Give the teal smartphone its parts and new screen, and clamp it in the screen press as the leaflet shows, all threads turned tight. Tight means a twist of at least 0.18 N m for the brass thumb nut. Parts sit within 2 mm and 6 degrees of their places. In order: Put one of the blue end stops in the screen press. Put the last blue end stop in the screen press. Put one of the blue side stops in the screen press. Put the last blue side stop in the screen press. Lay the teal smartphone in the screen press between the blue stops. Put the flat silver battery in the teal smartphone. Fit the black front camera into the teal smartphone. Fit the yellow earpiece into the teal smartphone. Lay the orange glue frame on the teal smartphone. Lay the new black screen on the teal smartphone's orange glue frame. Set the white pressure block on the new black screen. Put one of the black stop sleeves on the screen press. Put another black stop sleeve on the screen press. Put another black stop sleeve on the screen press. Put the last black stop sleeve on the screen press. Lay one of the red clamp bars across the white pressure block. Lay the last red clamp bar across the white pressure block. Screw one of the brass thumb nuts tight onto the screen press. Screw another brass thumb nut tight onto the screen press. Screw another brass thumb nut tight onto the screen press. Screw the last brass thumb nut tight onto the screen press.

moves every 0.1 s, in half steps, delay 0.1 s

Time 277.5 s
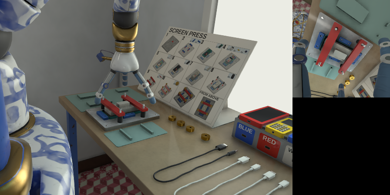C521 R487575446502600506582495556142t500408641i586549637m414550637e491462378

R503482497i478488507m522487507
R507478496i486492502m514492502
R516480491500494500500t500504499i489494500m511494500
R525486486500486500500t500503499i490494500m510494500
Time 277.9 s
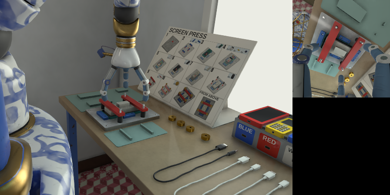C521 R488571445502600506582495557122t500430647i559534647m441534647e491460376

R536494481498478501500t500503500i490494500m510494500
R542502479498472501500t500504500i489494500m510494500
R545506478500468500500t500507500i489494500m510494500
R544508478500466500500t500510500i490494500m510494500
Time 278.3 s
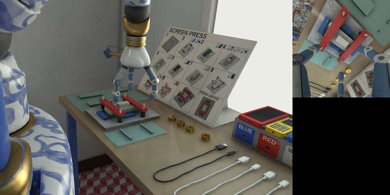C521 R496571441501600506571495571099t500435647i546527647m453527647e494462371

R540506479498464501500t500511500i490494500m510494500
R540506479498464499500t500511500i490494500m511494500
R538506480499464498500t500510500i490494500m511494500
R535506483500464500500t500509500i490494500m511494500
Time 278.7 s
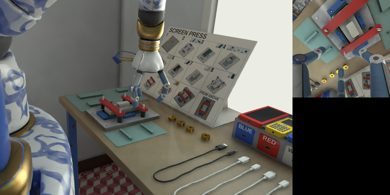C521 R505572436500600505549496587072t500448647i534520647m465520647e499467364

R535506483498462501500t500511500i490494500m511494500
R535504483498462499500t500512500i496498500m505497500
R533504484499464498500t500512500i496497500m505498500
R533504484499464498500t500513500i497498500
